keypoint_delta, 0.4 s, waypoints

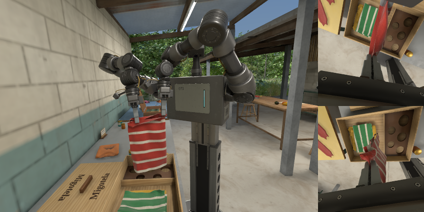R -117 200 696, 10 98 -16, -10 17 98, 3. L 12 174 710, -7 98 -19, -10 18 98, 2. Base. Camera 602, -1 19 98, 100 5 0

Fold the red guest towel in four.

R499501495500501505501500496 L499501494500501505501499496 B500500500
